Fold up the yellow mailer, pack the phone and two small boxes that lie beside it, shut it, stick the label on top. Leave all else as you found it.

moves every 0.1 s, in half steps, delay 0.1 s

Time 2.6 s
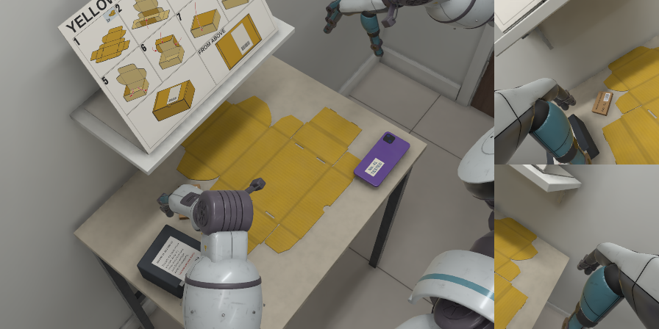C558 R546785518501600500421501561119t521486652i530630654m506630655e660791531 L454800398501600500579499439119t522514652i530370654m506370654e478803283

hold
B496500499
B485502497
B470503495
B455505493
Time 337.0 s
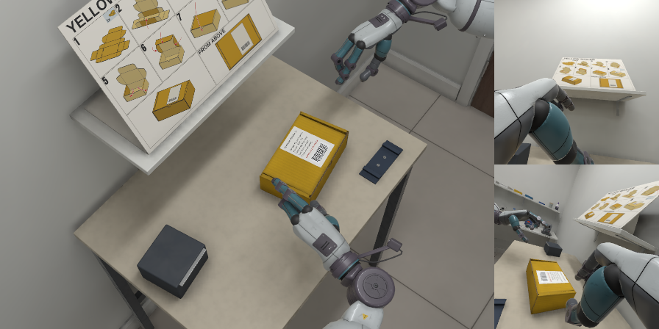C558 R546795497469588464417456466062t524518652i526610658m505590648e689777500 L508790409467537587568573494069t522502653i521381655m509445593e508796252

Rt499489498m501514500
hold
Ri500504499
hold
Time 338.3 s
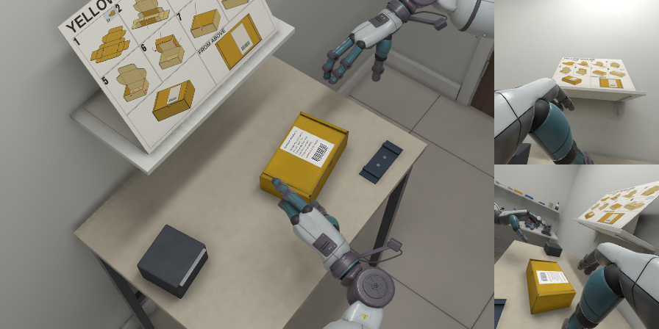C558 R546795497469588464417456466119t521486652i530630654m506630655e689777500 L508790409467537587568573494069t522502653i521381655m509445593e508796252

done
